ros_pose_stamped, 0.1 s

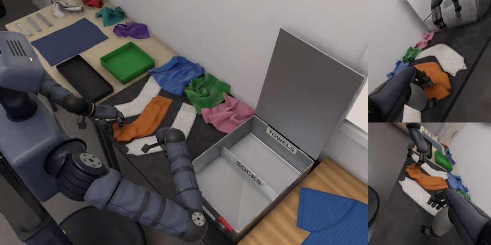R 423 -112 904, 0 0 -100, 36 93 0, 53, tips 15 13 124, 21 81 125, 4 81 125, -12 81 122, -27 82 109. L 357 150 852, 12 -7 -99, -87 47 -14, 30, tips 15 -24 125, 21 -69 125, 4 -69 125, -12 -70 122, -28 -71 109. Base. Camera -26 -738 2062, 41 46 -79, 73 -68 -1
right_pose: {position: {x: 0.4225, y: -0.1117, z: 0.9037}, orientation: {x: 0.184, y: 0.983, z: 0.000, w: 0.002}}
right_gripper: {position: 0.0526}
right_thumb: {thumb_x: 0.0151, thumb_y: 0.0130, thumb_z: 0.1243}
right_index: {index_x: 0.0213, index_y: 0.0806, index_z: 0.1251}
right_middle: {middle_x: 0.0042, middle_y: 0.0806, middle_z: 0.1249}
right_ring: {ring_x: -0.0124, ring_y: 0.0806, ring_z: 0.1218}
right_little: {little_x: -0.0272, little_y: 0.0824, little_z: 0.1087}
left_pose: {position: {x: 0.3572, y: 0.1503, z: 0.8520}, orientation: {x: -0.513, y: 0.856, z: -0.061, w: 0.035}}
left_gripper: {position: 0.0305}
left_thumb: {thumb_x: 0.0152, thumb_y: -0.0239, thumb_z: 0.1247}
left_index: {index_x: 0.0208, index_y: -0.0693, index_z: 0.1255}
left_middle: {middle_x: 0.0040, middle_y: -0.0694, middle_z: 0.1254}
left_ring: {ring_x: -0.0121, ring_y: -0.0698, ring_z: 0.1216}
left_little: {little_x: -0.0277, little_y: -0.0715, little_z: 0.1092}
base: {forward: 0.0000, left: 0.0000, turn_left: 0.000}

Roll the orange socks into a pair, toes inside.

right_pose: {position: {x: 0.4226, y: -0.1117, z: 0.9036}, orientation: {x: 0.184, y: 0.983, z: 0.000, w: 0.002}}
right_gripper: {position: 0.0525}
right_thumb: {thumb_x: 0.0152, thumb_y: 0.0131, thumb_z: 0.1243}
right_index: {index_x: 0.0213, index_y: 0.0807, index_z: 0.1251}
right_middle: {middle_x: 0.0043, middle_y: 0.0799, middle_z: 0.1249}
right_ring: {ring_x: -0.0124, ring_y: 0.0810, ring_z: 0.1211}
right_little: {little_x: -0.0271, little_y: 0.0818, little_z: 0.1092}
left_pose: {position: {x: 0.3574, y: 0.1504, z: 0.8488}, orientation: {x: -0.513, y: 0.856, z: -0.061, w: 0.035}}
left_gripper: {position: 0.0298}
left_thumb: {thumb_x: 0.0152, thumb_y: -0.0240, thumb_z: 0.1247}
left_middle: {middle_x: 0.0040, middle_y: -0.0697, middle_z: 0.1255}
left_little: {little_x: -0.0280, little_y: -0.0717, little_z: 0.1092}
